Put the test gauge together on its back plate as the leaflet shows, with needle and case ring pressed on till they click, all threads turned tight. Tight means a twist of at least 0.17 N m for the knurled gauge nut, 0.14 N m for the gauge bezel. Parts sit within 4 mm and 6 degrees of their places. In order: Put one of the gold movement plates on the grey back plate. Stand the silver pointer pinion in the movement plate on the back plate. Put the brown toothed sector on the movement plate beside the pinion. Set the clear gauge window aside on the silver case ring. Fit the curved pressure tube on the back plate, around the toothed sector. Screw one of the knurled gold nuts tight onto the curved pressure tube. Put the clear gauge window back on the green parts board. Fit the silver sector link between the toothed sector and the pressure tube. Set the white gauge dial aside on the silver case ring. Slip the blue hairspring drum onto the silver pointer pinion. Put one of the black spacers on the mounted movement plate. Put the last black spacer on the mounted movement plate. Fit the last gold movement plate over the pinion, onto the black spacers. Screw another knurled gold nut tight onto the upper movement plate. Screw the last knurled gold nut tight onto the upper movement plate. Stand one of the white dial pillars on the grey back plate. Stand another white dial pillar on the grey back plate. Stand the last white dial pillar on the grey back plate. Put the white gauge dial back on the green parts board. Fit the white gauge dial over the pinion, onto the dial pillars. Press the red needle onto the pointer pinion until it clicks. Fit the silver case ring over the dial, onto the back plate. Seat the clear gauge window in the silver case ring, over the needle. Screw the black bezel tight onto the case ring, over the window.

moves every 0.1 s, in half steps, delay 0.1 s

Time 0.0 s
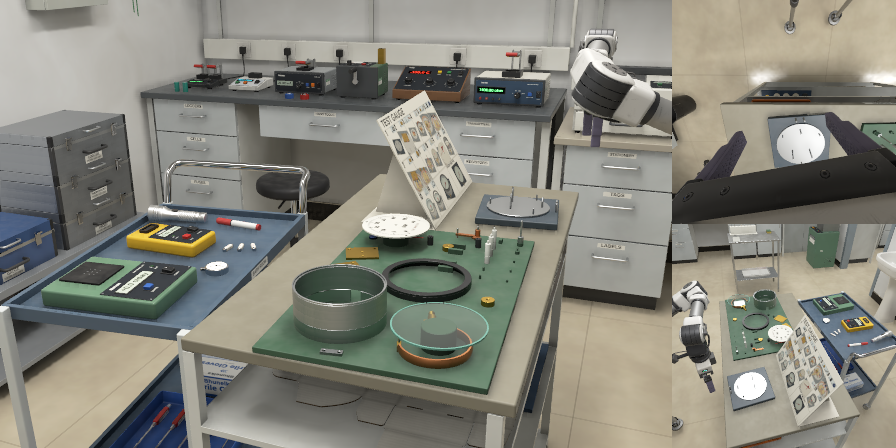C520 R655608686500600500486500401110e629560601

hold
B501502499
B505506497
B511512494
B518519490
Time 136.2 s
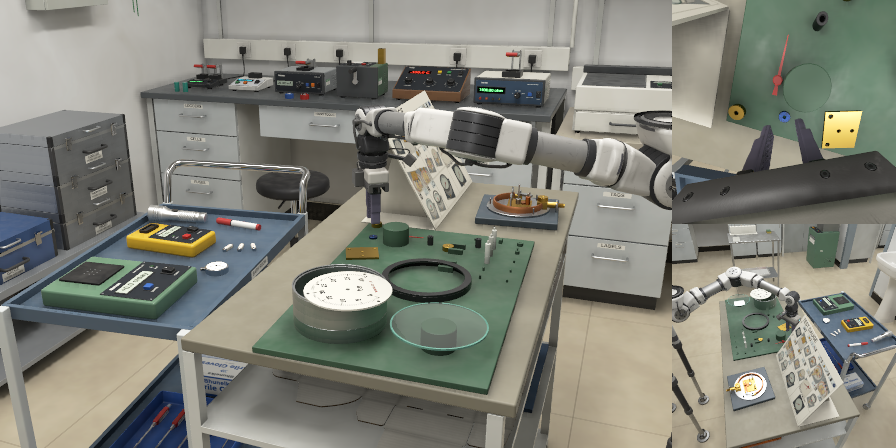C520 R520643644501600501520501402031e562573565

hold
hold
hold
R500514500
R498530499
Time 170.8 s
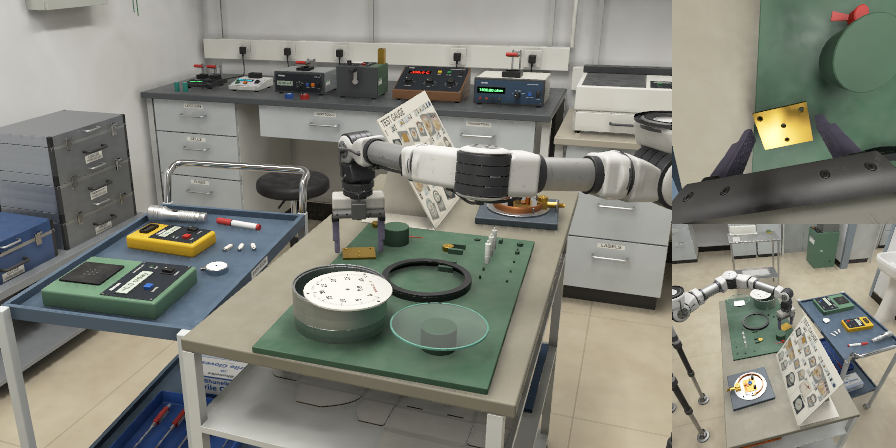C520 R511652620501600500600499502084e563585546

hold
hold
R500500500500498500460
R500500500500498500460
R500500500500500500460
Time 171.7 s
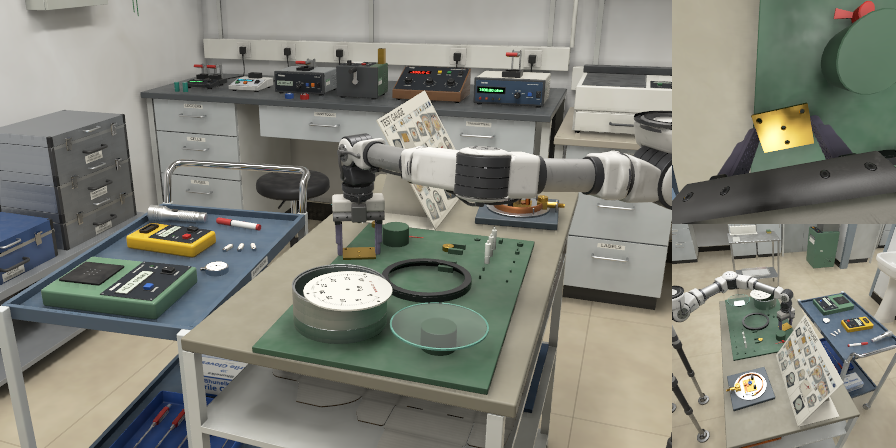C520 R511653620501600500600499502071e562586546

R500500500500500500490
R500494500499500502490
R500486500
R500466500
R502442501
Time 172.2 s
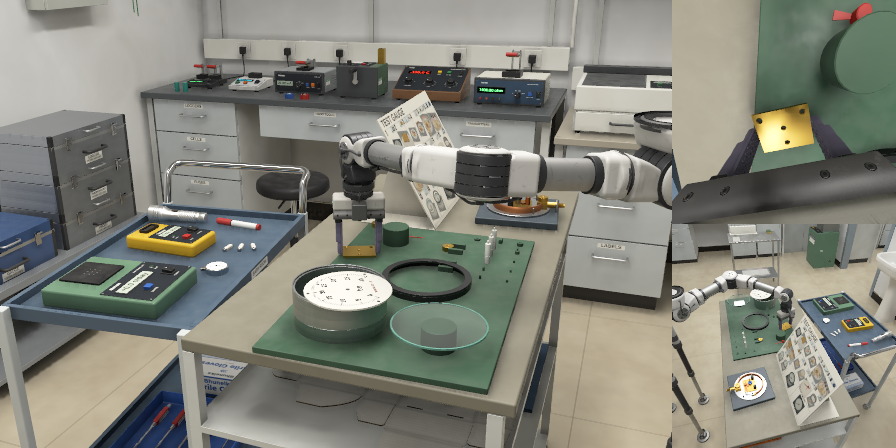C520 R511652620500600499600500502071e563585546

R518430510501494498500
R544434525501486498500
R566452544500478500500
R581474554500472500500
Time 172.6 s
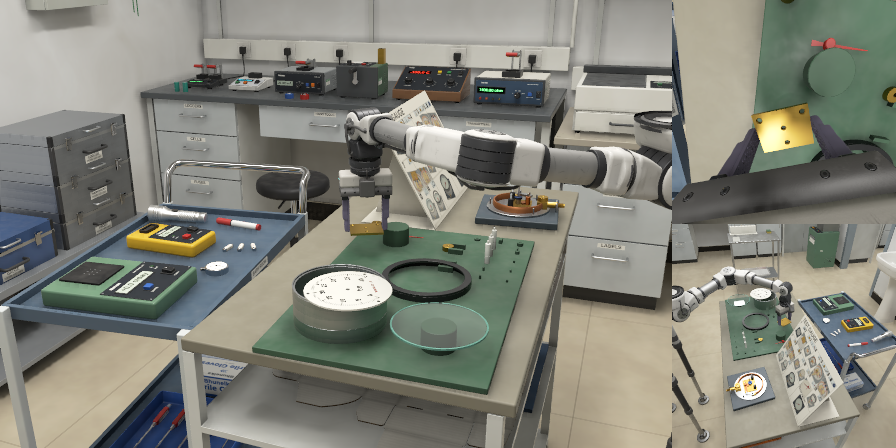C520 R517639623500600500600500509071e564579546

R589488557500470500500
R590492558500468500500
R590492558500468500500
R592492559501470498500
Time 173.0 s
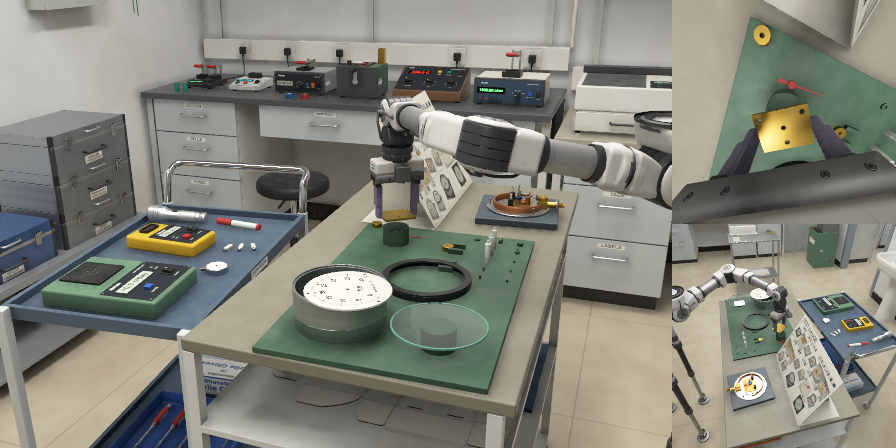C520 R535636635500600500595500531071e564574549

R590492558501470498500
R590492558500468500500
R590490560500468500500
R590490560500468500500
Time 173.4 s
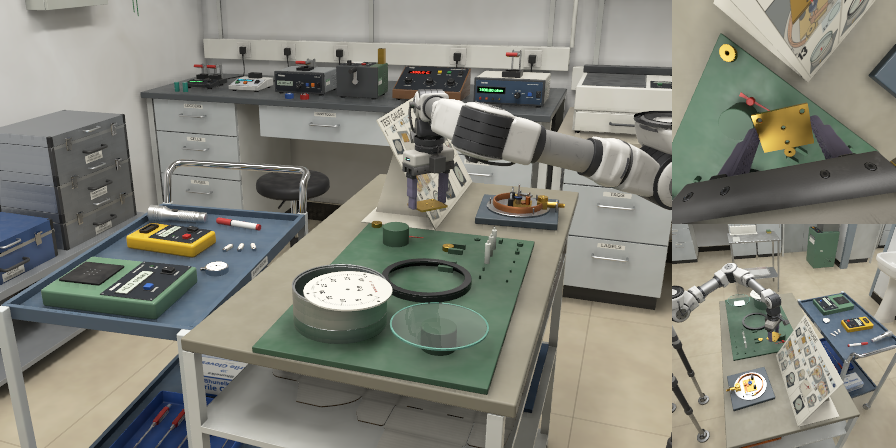C520 R553634647500600500586500551071e564569557

R590492558501470498500
R590492558500470500500
R590492558500468500500
R590490558500468500500e508492569
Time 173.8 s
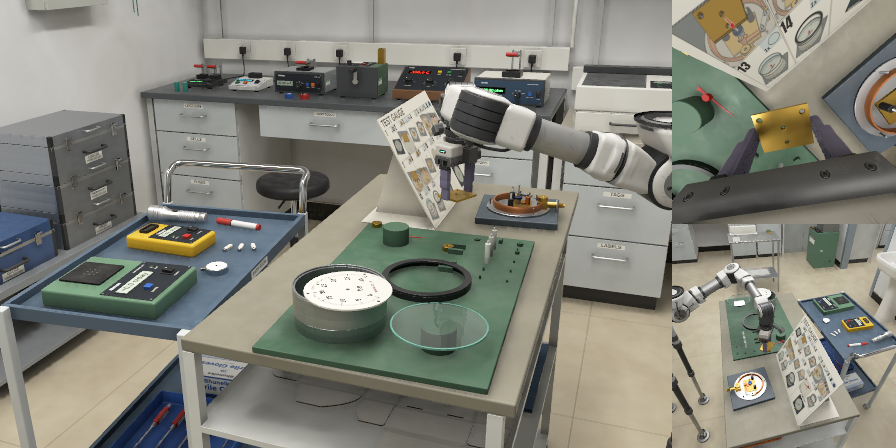C520 R572633660500600500573500569071e564565569

R590492558501468498500e502518571
R590492558501470498500e505518574
R590492560500470500500e515500576
R590490558500468500500
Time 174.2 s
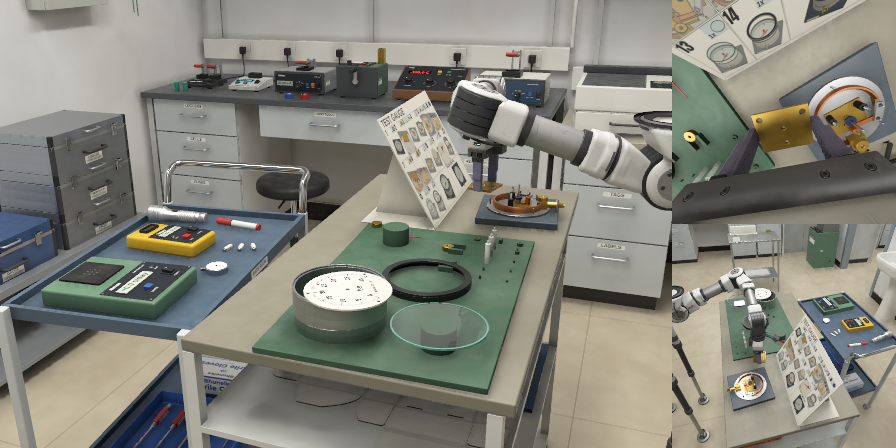C520 R591631672501600500555500583071e566566583

R590490558500468500500
R589490557500470500500e532492579
R576502550500474500500e522520570
R552522535500482500500e511536550
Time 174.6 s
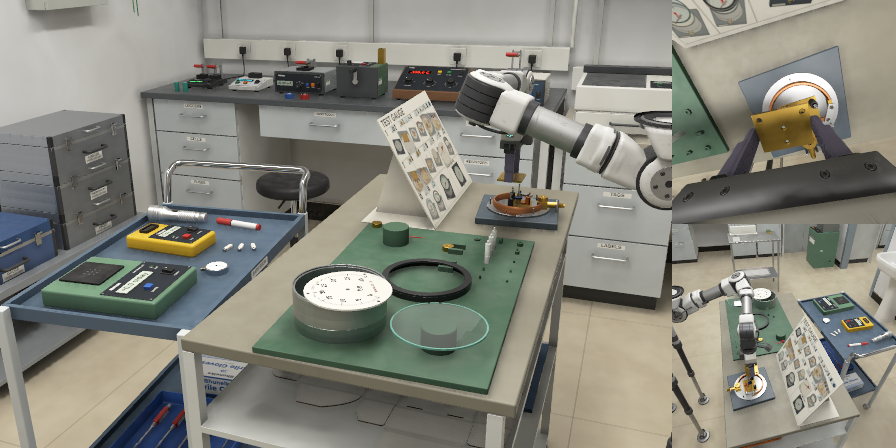C520 R607630683500600499538500593071e572564600

R527528518501490498500e503530528
R510514507
hold
hold
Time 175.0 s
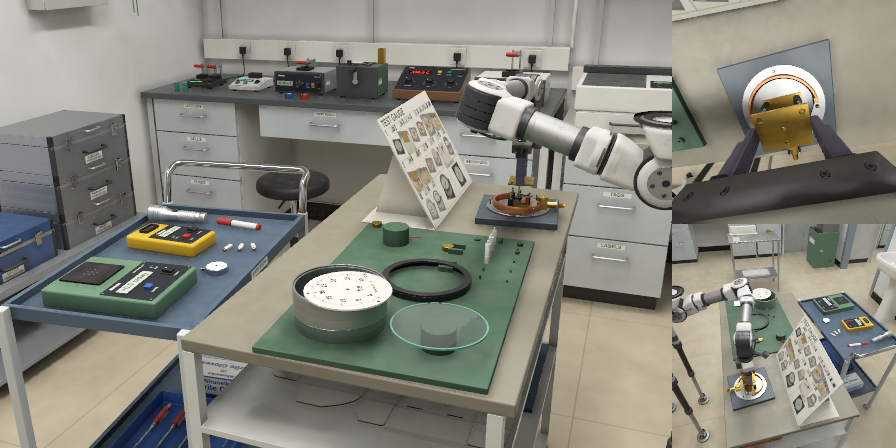C520 R615634688501600499529500596071e573569608

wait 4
R500502500
R497506501502498501500
R497510503
R497512501500498500500
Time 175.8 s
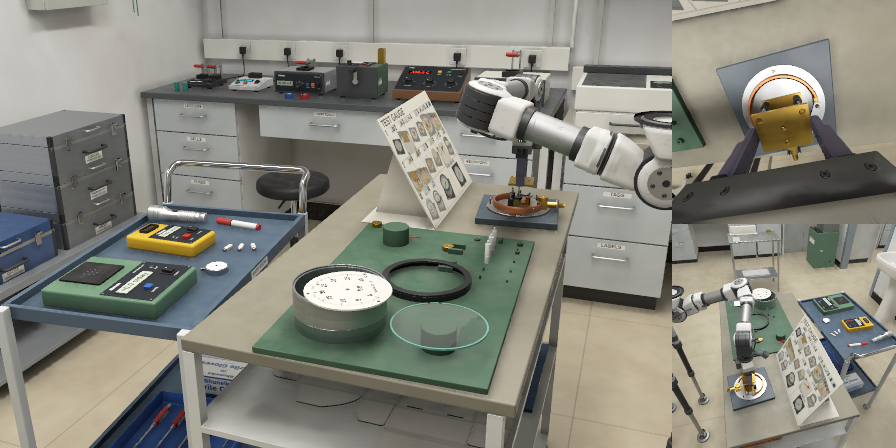C520 R615634688501600500529500596071e573569608

R500512500
R500510500
R500510500
R500510500
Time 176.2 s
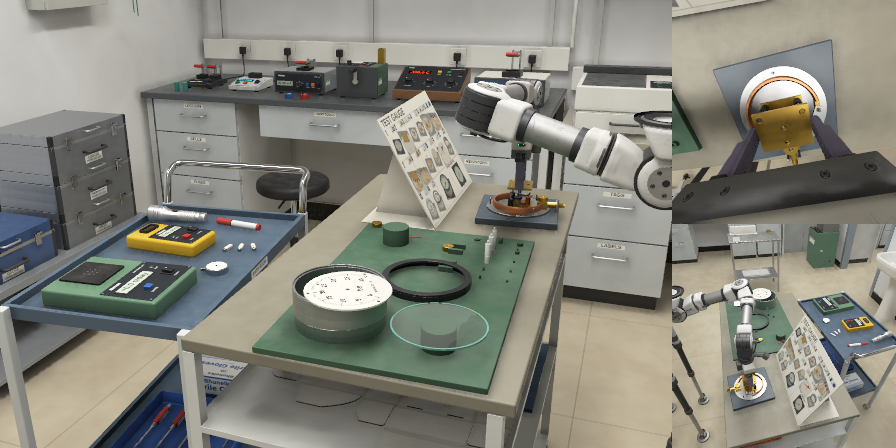C520 R614637688501600500528500596071e573570608

R500512500
R500510500
R500510500
R500510500
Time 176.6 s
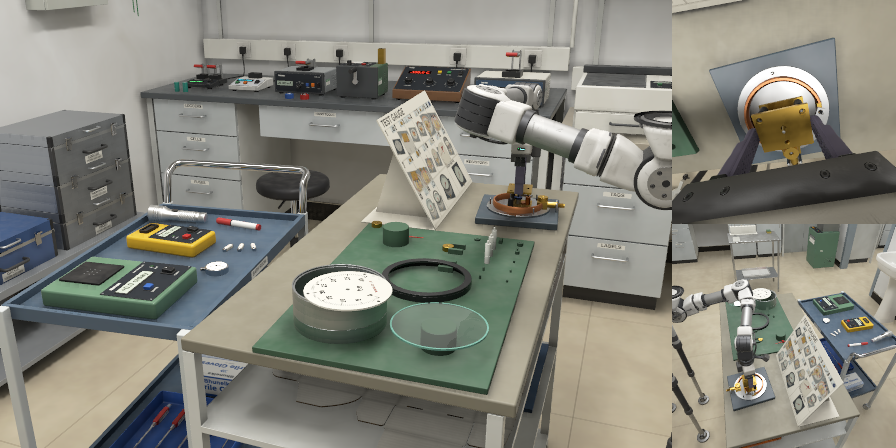C520 R614639688501600500528500596071e573571608

R500512500
R500500500
hold
hold
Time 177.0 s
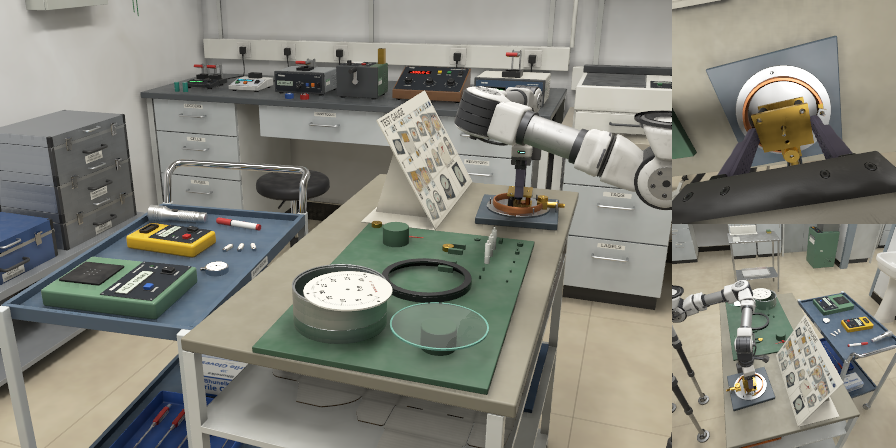C520 R614641688501600500528500596071e573572608

hold
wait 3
R498500499
R498506499
R499510502
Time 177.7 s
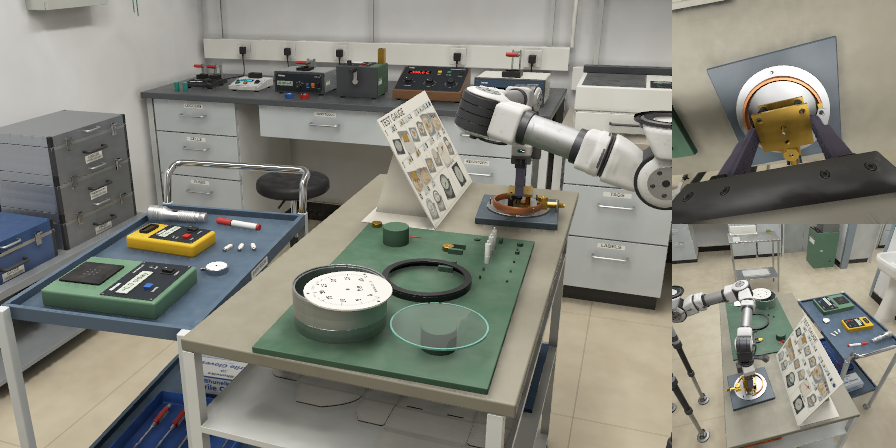C520 R614640688501600500528500596071e573572608

R499510502
R499510502
R497510501
R497508501
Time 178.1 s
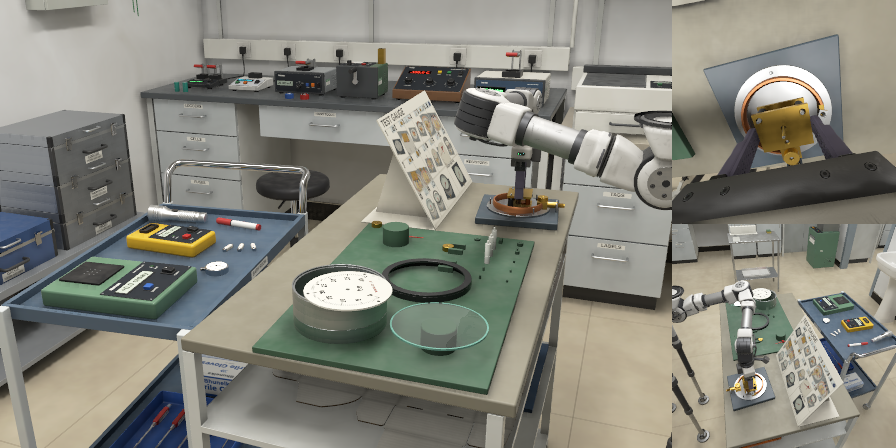C520 R614642688501600500528500596071e572573608

hold
hold
R500500500
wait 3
R500500500500500500510
R500500500500500500507
hold
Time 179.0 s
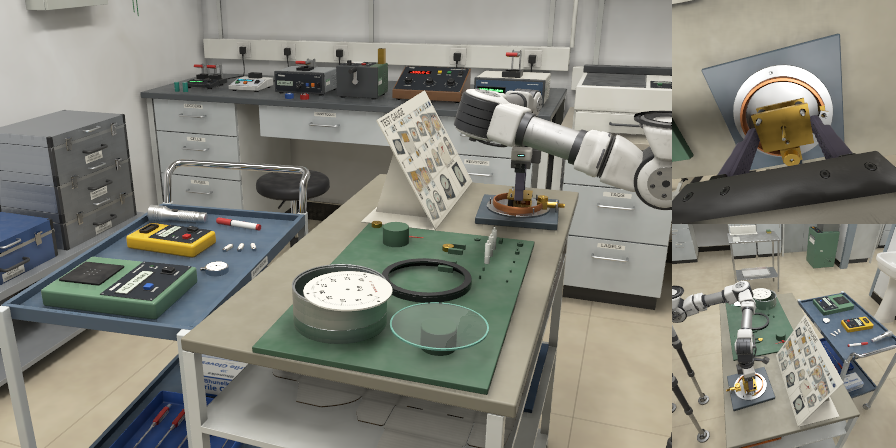C520 R615643688501600500528500596071e572573608

hold
hold
R500500500
R500498500
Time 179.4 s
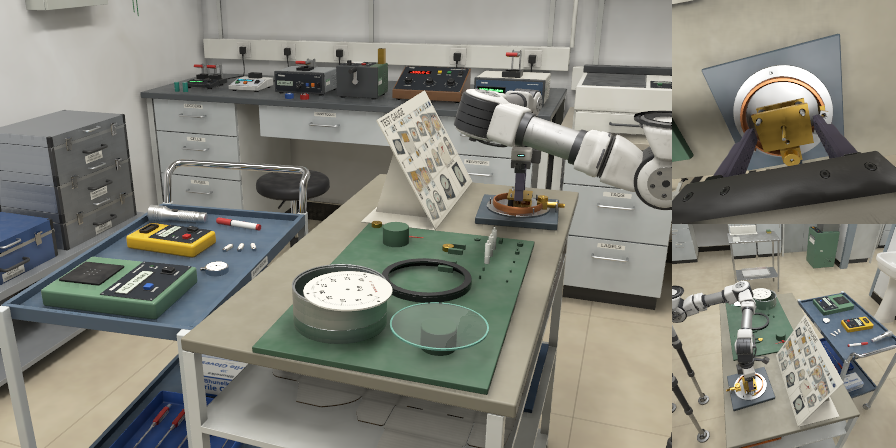C520 R614643688501600500528500596078e572573608

R498476499
R495450496499504502460
R477442473499520502460
R456450446500538500472
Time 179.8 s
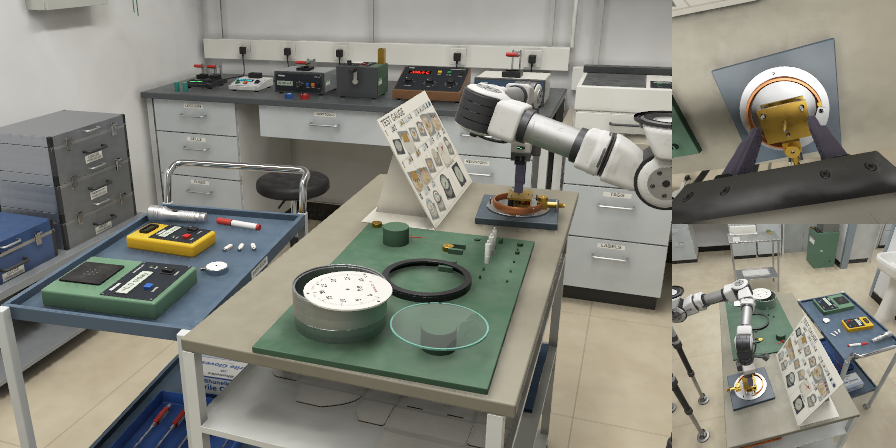C520 R614636687500600500531500595057e573570608

R435476424500554500500
R427500417500562500500
R426516414498564499500
R427518412498564499500
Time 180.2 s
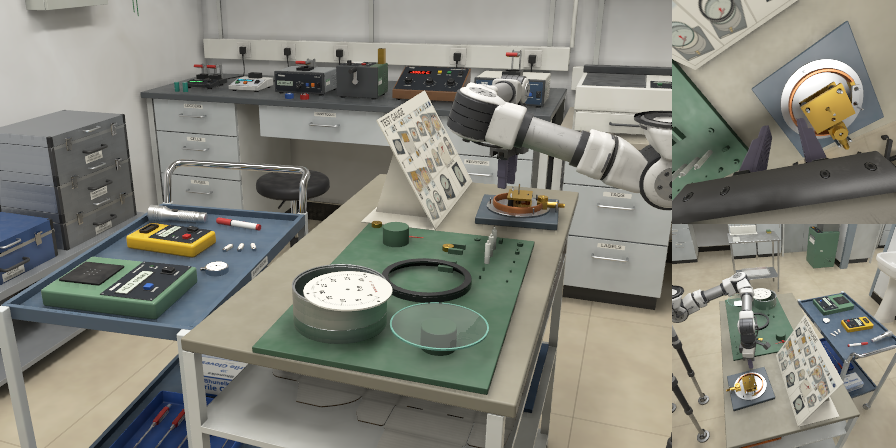C520 R600633672500600501565500576036e566569591

R425516411500564500500
R425516411500566500500
R426516414500566500500
R426516414499564502500
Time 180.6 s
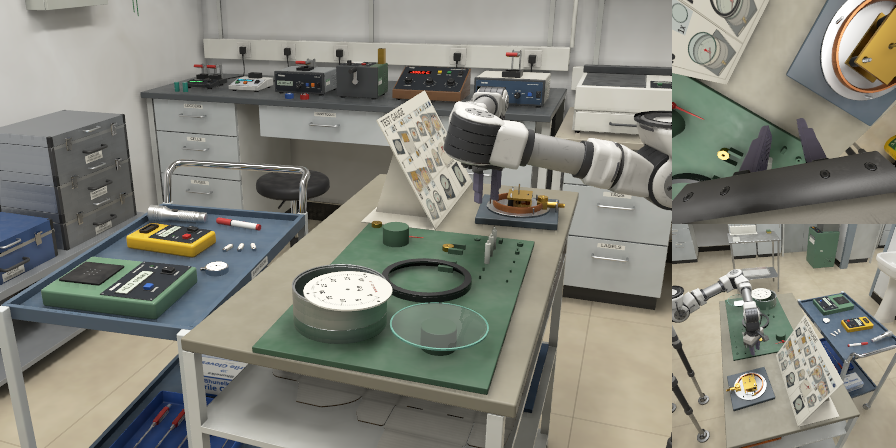C520 R585636653501600501592499539036e562575568

R427514412497564501500
R427516412498566499500
R426520414500566500500
R429524417500562500500
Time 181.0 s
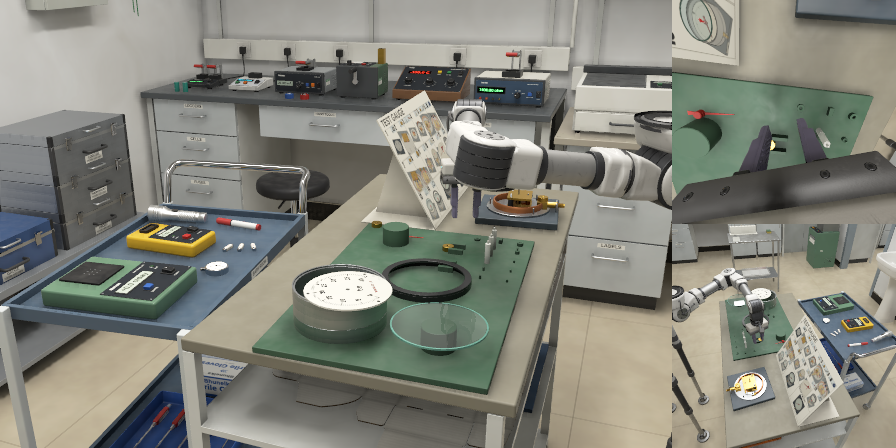C520 R570639635501600501600499494036e563580547

R448536439500544500500
R471548466498526499500e507538468
R488538488497512501500e501524494
R497518497
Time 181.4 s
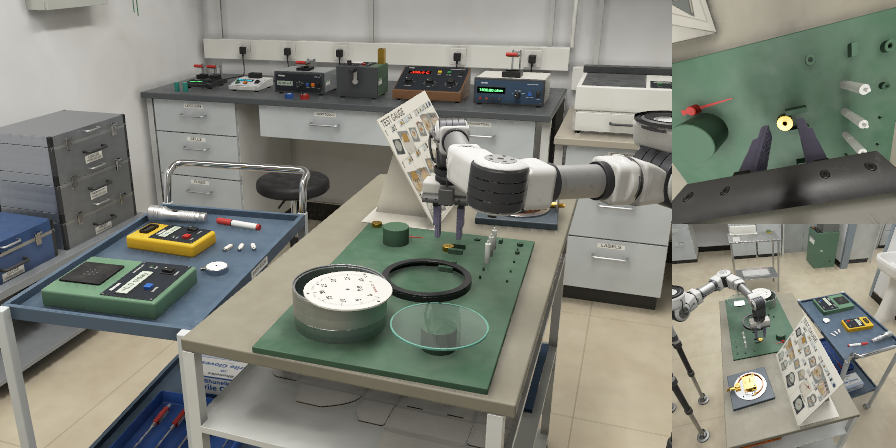C520 R561647624501600500594499466036e566587534

hold
R502498501
hold
hold
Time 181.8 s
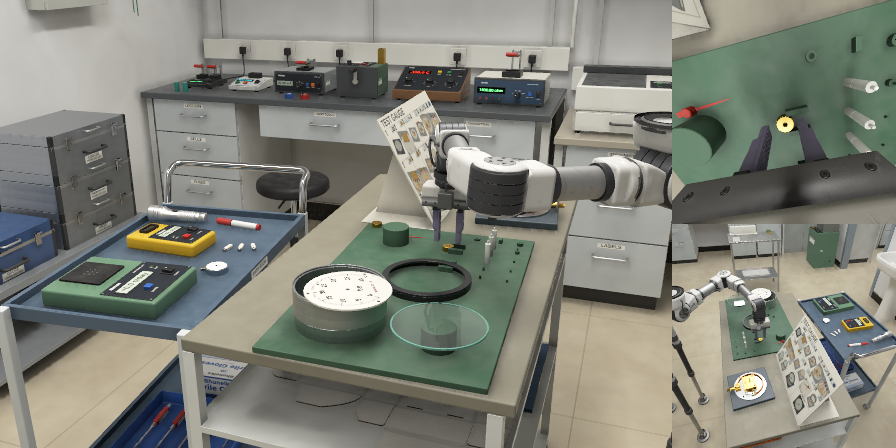C520 R561648624501600500594499465036e566588534

R500500500
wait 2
R501510498
R503520497
R503524499
R500520500
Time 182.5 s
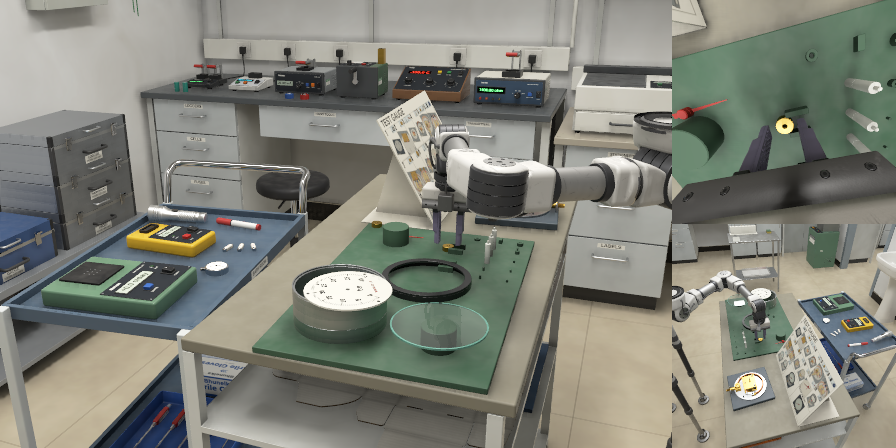C520 R561649624501600500594499466036e566589534

R500512500
R500504500502500501464
R500500500
hold
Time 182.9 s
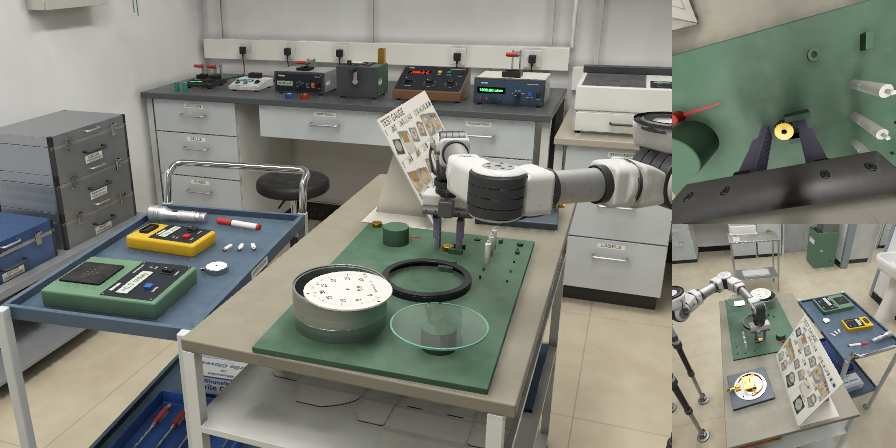C520 R561653624500600500594500466036e566590534

hold
hold
hold
R500498500
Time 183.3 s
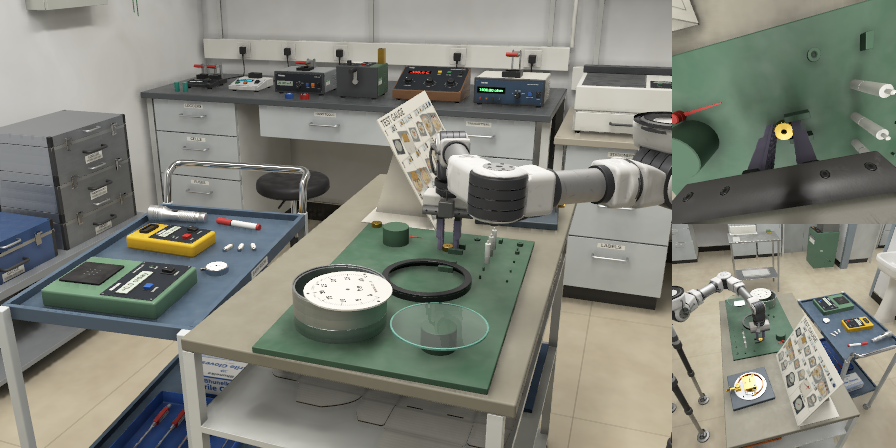C520 R561653624500600501594500466022e566590533

R500490500
R500478500
R500454500
R500432500
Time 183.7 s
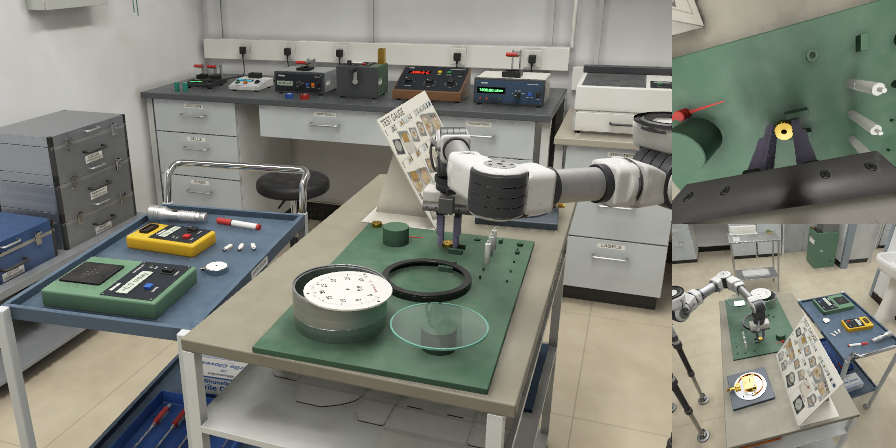C520 R561650624500600501594500466022e566589533

R500416500
R503412503498496499500
R517424522498480499500
R532442546498460499500
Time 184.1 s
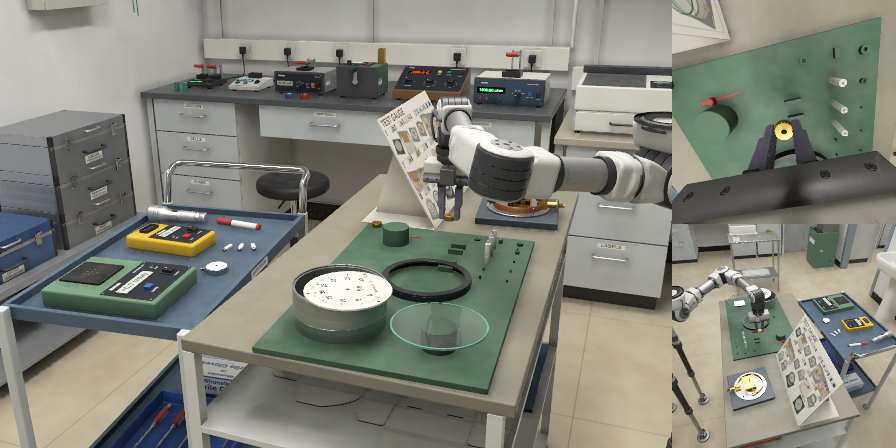C520 R561633625500600500595500468022e567581534

R548464571500442500500
R560480584500430500500
R564488590500424500500e487468592
R564488590502422501500
